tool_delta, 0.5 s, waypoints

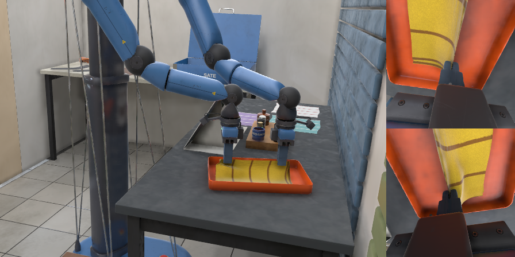R 137 506 1315, 0 100 0, -2 0 -100, 2. L 322 507 1313, 0 100 0, 2 0 100, 2. Base. Camera 568, 1 29 96, 100 -4 0

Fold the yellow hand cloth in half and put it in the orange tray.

R500478522500500500498 L499522522500500500498 B500500500
